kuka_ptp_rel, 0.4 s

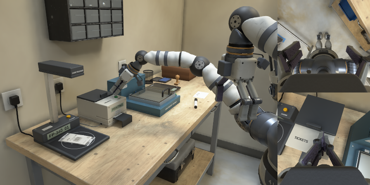R joints 166 36 -11 48 -19 -50 -5, 542 -605 147, 56 -28 -78, -45 -89 0, 0. L joints 169 5 85 64 -33 -113 70, 281 -3 274, 0 0 -100, 0 -100 0, 120. Torso joints 395. Camera 642 509 523, -19 -93 -33, -98 20 0

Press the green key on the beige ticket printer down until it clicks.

R: PTP_REL {A1 0.36, A2 -0.33, A3 -0.15, A4 -0.39, A5 0.00, A6 -0.58, A7 0.03}
R: GRIP(0.3)
L: PTP_REL {A1 0.10, A2 0.09, A3 0.04, A4 0.13, A5 0.05, A6 0.01, A7 0.08}
